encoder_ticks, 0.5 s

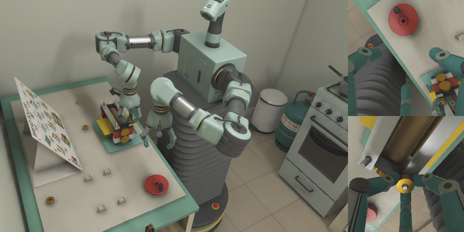R joints 92 18 -91 112 -123 108 57, 407 -18 971, -1 0 -100, -100 -6 1, 20, tips 0 -19 146, 13 11 145, -16 9 146. L joints 98 51 -82 123 -120 123 30, 401 231 1054, 0 0 -100, 100 -1 0, 78, tips 0 47 146, 40 -24 147, -41 -23 147. Torso joints 378. Base. Camera 827 930 1847, -44 -64 -63, -86 50 9
3091,2248,1015,3328,645,3281,2693,20,0,-19,146,13,11,145,-16,9,146,3168,2633,1110,3450,679,3443,2392,78,0,47,146,40,-24,147,-41,-23,147,378,0,0,2048

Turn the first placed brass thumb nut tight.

3071,2246,1040,3325,618,3317,2881,5,0,2,134,-7,-4,131,7,-10,129,3168,2633,1110,3450,679,3443,2392,78,0,47,146,41,-24,147,-41,-24,147,378,0,0,2048
